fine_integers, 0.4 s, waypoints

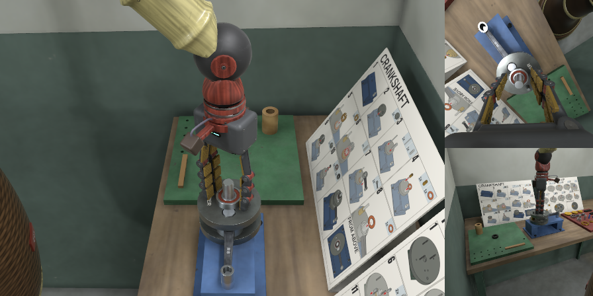R 582 -155 153, 0 0 -100, -60 80 0, 58. Camera 418 -713 743, 21 74 -64, 95 -31 -4
58237,-15499,15257,9856,-29788,-7,5813

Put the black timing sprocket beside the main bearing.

58623,-14385,20275,9733,-29844,2,4712
